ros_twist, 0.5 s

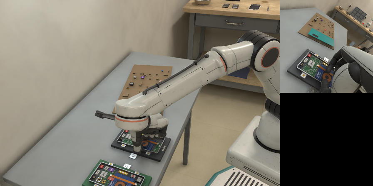R 387 459 22, 6 3 -100, 31 -95 -1, 11, tips 24 42 155, 25 87 157, 9 62 97, -14 58 86, -31 57 78. Base. Camera -74 927 706, 58 -58 -57, -74 -67 -5

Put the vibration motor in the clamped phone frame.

twist: {linear: {x: 0.000, y: 0.000, z: 0.000}, angular: {x: 0.00, y: 0.00, z: 0.00}}
gripper: {position: 0.016}
thumb: {thumb_x: 0.000, thumb_y: 0.000, thumb_z: 0.000}
index: {index_x: -0.002, index_y: 0.010, index_z: 0.000}
middle: {middle_x: 0.000, middle_y: 0.000, middle_z: 0.011}
ring: {ring_x: 0.000, ring_y: 0.000, ring_z: 0.007}
little: {little_x: -0.001, little_y: -0.002, little_z: 0.004}
cmd_vel: {linear: {x: 0.000, y: 0.000}, angular: {z: 0.000}}
